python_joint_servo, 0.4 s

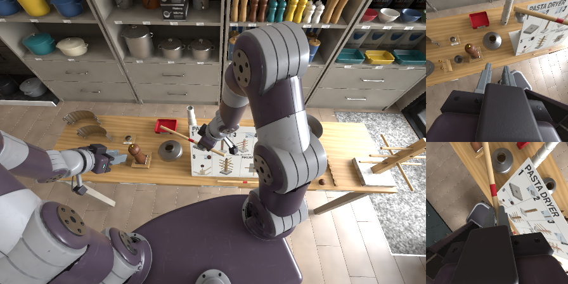R joints -6 17 16 134 -71 -16 33, 382 -92 343, 29 30 -91, 72 -69 0, 11. L joints 25 11 20 130 -96 -35 33, 397 209 386, 44 -42 -80, -70 -72 -1, 26. Torso joints 889. Base. Camera 8 -20 971, 50 -16 -85, -29 -96 0
right.servo_j([-0.113, 0.291, 0.271, 2.337, -1.242, -0.288, 0.581])
right.gripper.move(0.011)
left.servo_j([0.444, 0.188, 0.343, 2.269, -1.680, -0.605, 0.572])
left.gripper.move(0.026)
torso.move(0.889)
base.move(0.000, 0.000, 0.000)

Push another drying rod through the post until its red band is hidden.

right.servo_j([0.056, 0.067, 0.312, 2.470, -1.236, -0.242, 0.712])
right.gripper.move(0.000)
left.servo_j([0.443, 0.216, 0.280, 2.305, -1.676, -0.603, 0.568])
torso.move(0.887)
